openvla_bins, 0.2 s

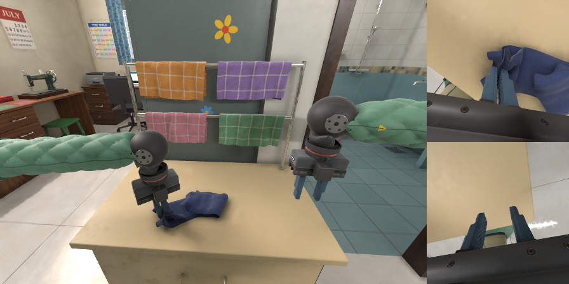R 245 136 452, 0 90 44, 99 5 -9, 39. L -149 201 501, 1 90 44, 85 -24 46, 5. Base. Head 6 26. Camera 1234, 0 -90 -44

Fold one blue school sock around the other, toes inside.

128 128 128 128 128 128 89 133 119 127 126 127 133 0 128 128 128 128 128
